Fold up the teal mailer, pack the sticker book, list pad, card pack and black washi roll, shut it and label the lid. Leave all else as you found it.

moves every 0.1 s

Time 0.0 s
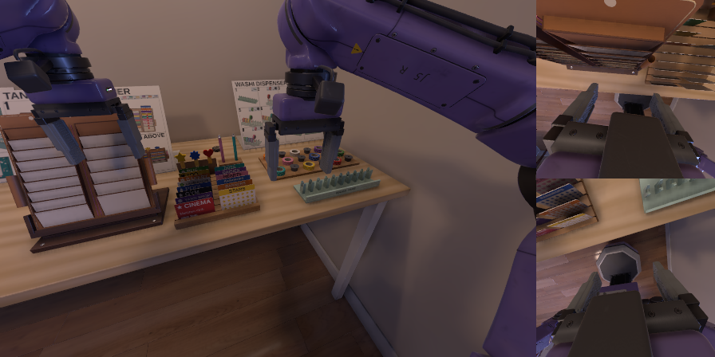C534 R516544320500600500597500523094e584523284 L425540327500600500597500523094e421519251 E487533

hold
R500499500 L500499500
R500497500e500497500 L500497500e500497500
R500493500e500493500 L500493500e500493500
R500488500e500488500 L500488500e500488500
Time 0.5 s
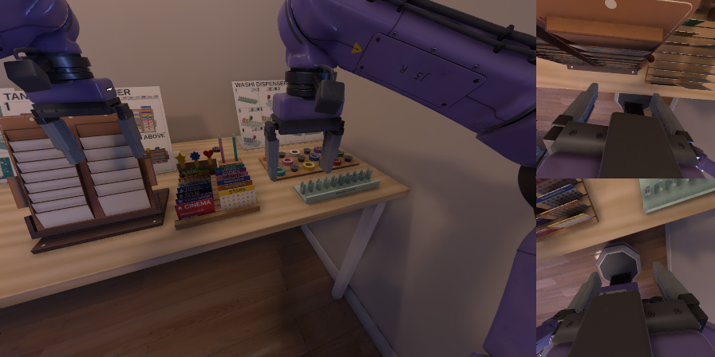C534 R516544320500600500597500523094e584523284 L425540327500600500597500523094e421519251 E487533

R500483500e500483500 L500483500e500483500
R500479500e500479500 L500479500e500479500
R500475500e500475500 L500475500e500475500
R500471499e499472499 L500471500e501472500
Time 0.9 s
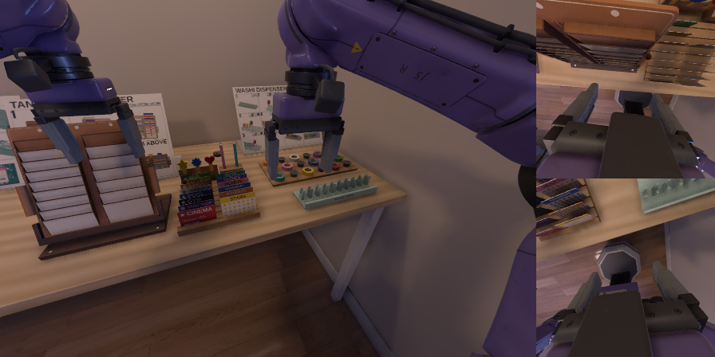C534 R516544320500600500597500523094e584524283 L425539327500600500597500523094e421520251 E487533

R500467499e498469498 L500467500e502471502
R500465499e498468498 L500465499e503470502
R500466500e498468498 L500466500e502470502
R500467500e499469499 L500467500e501470501
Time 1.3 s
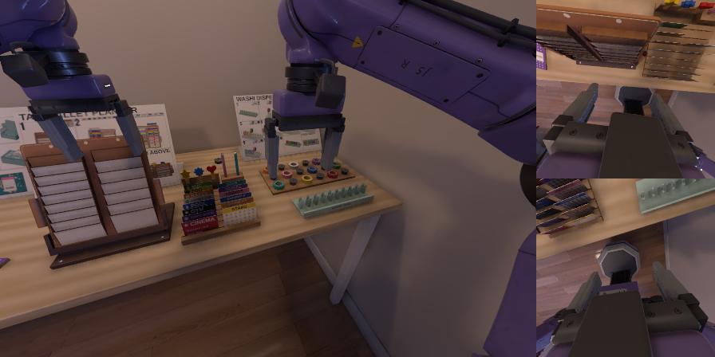C534 R516542320500600500597500523094e583524283 L425538327500600500597500523094e422520251 E487533

R500469500e500469500 L500469500e500470500
R500470500e500470500 L500470500e500470500
R500470500e500470500 L500470500e500470500
R500470500e500470500 L500469500e500470500
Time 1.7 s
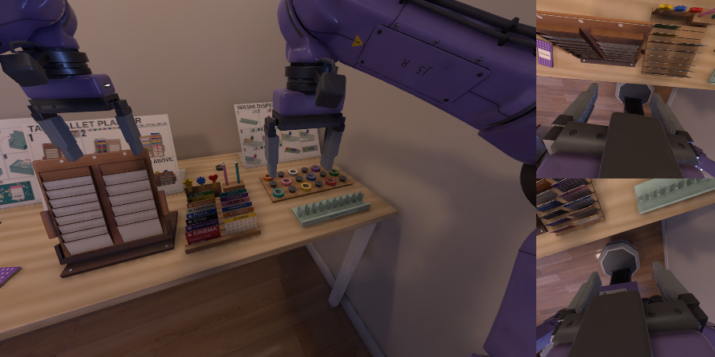C534 R516542320500600500597500523094e583523283 L425538327500600500597500523094e422520251 E487533

R500470500e500470500 L500470500e500470500
R500470500e500470500 L500470500e500470500
R500471500e500470500 L500471500e500470500
R500469500e500470500 L500469500e501470500
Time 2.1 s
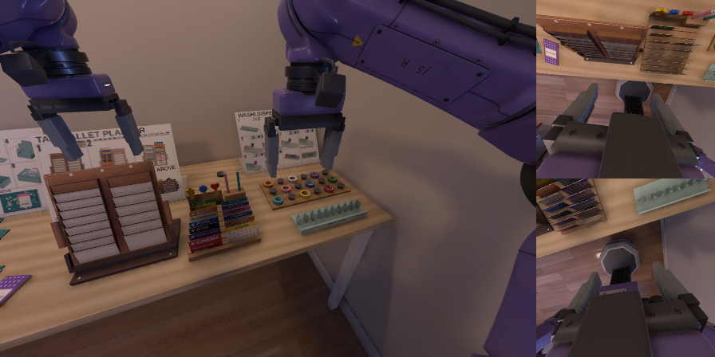C534 R516542320500600500597500523094e583523283 L425538327500600500597500523094e422520251 E487533

R500470500e500470500 L500470500e500470500
R500470500e500470500 L500470500e500470500
R500471500e501471501 L500471500e499470499
R500470500e500470500 L500469500e500470500
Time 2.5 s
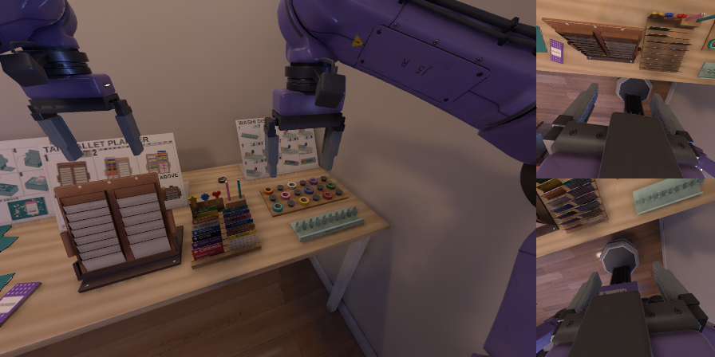C534 R516542320500600500597500523094e583523283 L425538327500600500597500523094e422520252 E487533

R500470500e500470500 L500469500e500470500
R500470500e500470500 L500470499e500470500
R500470500e500471500 L501471500e500470499
R500469500e500470500 L500470500e500470500
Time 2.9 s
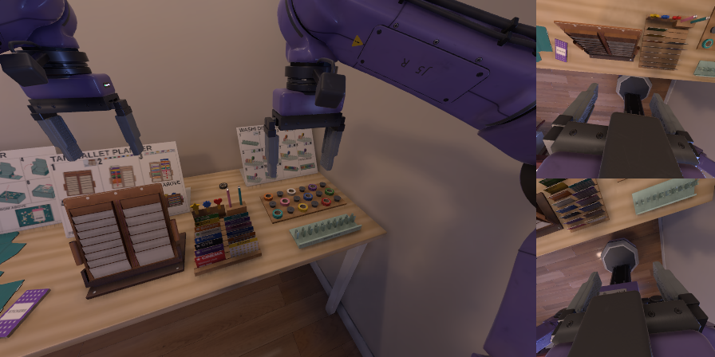C534 R516542320500600500597500523094e583523283 L425538327500600500597500523094e422520251 E487533

R500470500e500470500 L500470500e500470500
R500470500e501470500 L500470500e500470500
R500470500e500470500 L500470500e500470500
R500470500e501470500 L500470500e499470499
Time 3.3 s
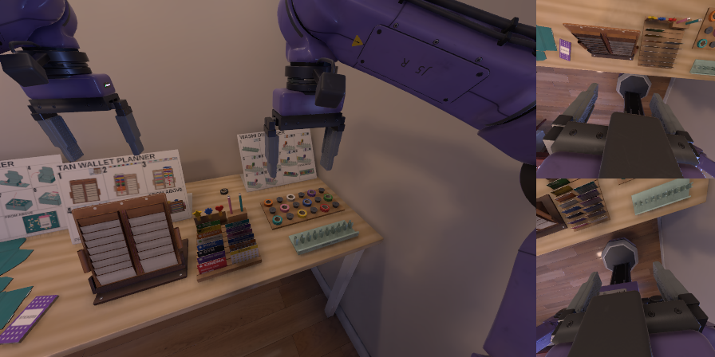C534 R516542320500600500597500523094e583523283 L425538327500600500597500523094e422520251 E487533

R500470500e501470500 L500469500e500469500
R500470499e501469500 L500469500e500469500
R500469499e501469500 L500469500e500469500
R500468500e500469499 L500468499e500469500
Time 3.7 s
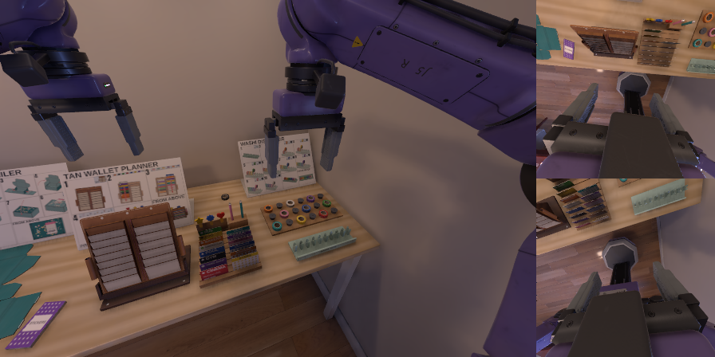C534 R516542320500600500597500523094e583523283 L425538327500600500597500523094e422520251 E487533

R500468500e500469500 L500469499e500470500
R500470500e500470500 L500470499e500470499
R500470500e500470500 L500470500e500470500
R500471500e501470500 L500471500e500470500
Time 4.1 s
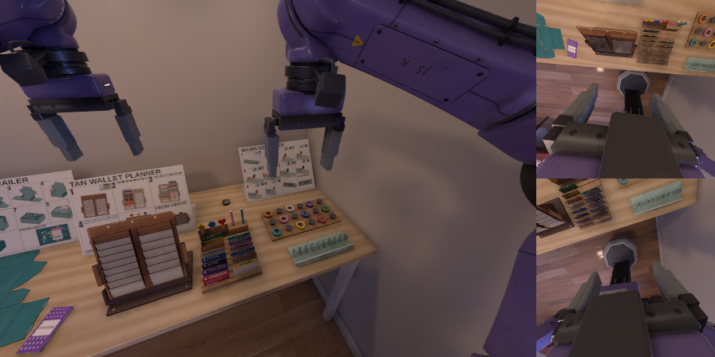C534 R516542320500600500597500523094e583523283 L425538327500600500597500523094e422520251 E487533

R500470500e500470500 L500470500e500470500
R500470500e500470500 L500470500e500470500
R500470500e501470500 L500470500e500470500
R500471500e501471501 L500471500e499470500
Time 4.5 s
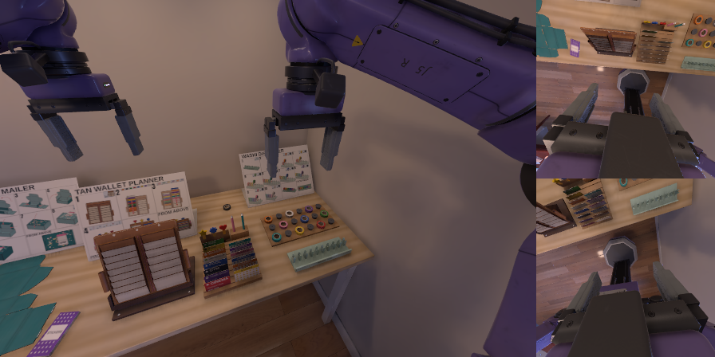C534 R516542320500600500597500523094e583523283 L425538327500600500597500523094e422520251 E487533

R500473500e502472501 L500473500e498470499
R500476500e503473503 L500476500e496470497
R500479500e503477502 L500479500e497473497
R500484499e502482502 L500484500e498479498
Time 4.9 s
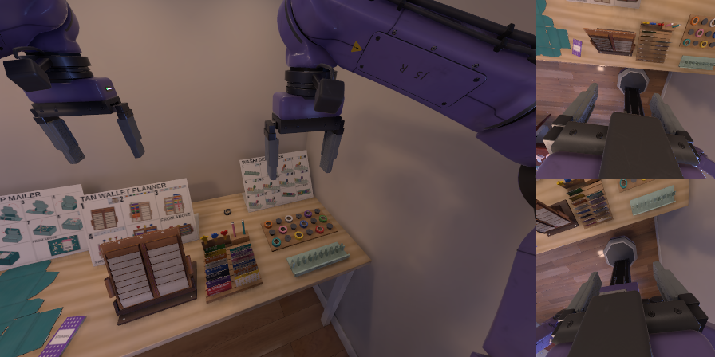C534 R516544320500600500597500523094e583524283 L425539327500600500597500523094e421520251 E487533

R500489499e501488501 L500488500e499487499
hold
hold
hold
